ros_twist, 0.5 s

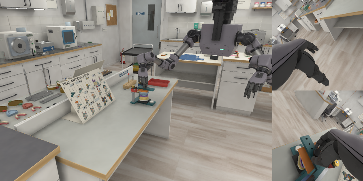R 629 -335 152, 1 0 -100, 74 67 1, 31, tips 16 24 124, 23 70 125, 5 69 125, -11 40 65, -27 37 59. L 469 360 214, 0 0 -100, -98 17 0, 96, tips 15 10 124, 26 -103 125, 5 -104 125, -11 -40 66, -27 -37 59. Base. Camera 1729 464 650, -72 -58 -37, -63 78 0

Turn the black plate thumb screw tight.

right_twist: {linear: {x: -0.001, y: 0.000, z: 0.002}, angular: {x: -0.01, y: 0.00, z: 1.16}}
right_gripper: {position: 0.031}
right_thumb: {thumb_x: 0.000, thumb_y: 0.000, thumb_z: 0.000}
right_index: {index_x: 0.000, index_y: 0.000, index_z: 0.000}
right_middle: {middle_x: 0.000, middle_y: 0.000, middle_z: 0.000}
right_ring: {ring_x: 0.000, ring_y: 0.000, ring_z: 0.002}
right_little: {little_x: 0.000, little_y: 0.000, little_z: 0.000}
left_twist: {linear: {x: 0.000, y: 0.000, z: 0.000}, angular: {x: 0.00, y: 0.00, z: 0.00}}
left_gripper: {position: 0.096}
left_thumb: {thumb_x: 0.000, thumb_y: 0.000, thumb_z: 0.000}
left_index: {index_x: 0.000, index_y: 0.000, index_z: 0.000}
left_middle: {middle_x: 0.000, middle_y: 0.000, middle_z: 0.000}
left_ring: {ring_x: 0.000, ring_y: 0.000, ring_z: 0.000}
left_little: {little_x: 0.000, little_y: 0.000, little_z: 0.000}
cmd_vel: {linear: {x: 0.000, y: 0.000}, angular: {z: 0.000}}
